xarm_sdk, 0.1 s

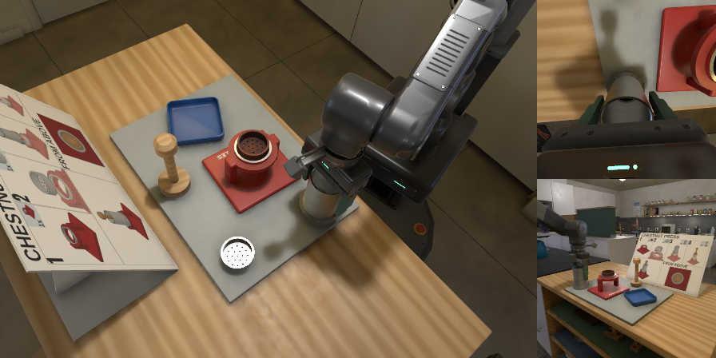R 448 -33 71, -1 0 -100, -24 -97 0, 80. Camera 823 82 700, -44 -28 -85, -63 78 7
arm.set_servo_cartesian([448.2, -33.5, 71.4, 180.0, 0.3, -13.7])
arm.set_gripper_position(617)

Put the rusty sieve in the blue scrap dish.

arm.set_servo_cartesian([448.9, -34.0, 99.1, 180.0, 0.2, -13.7])
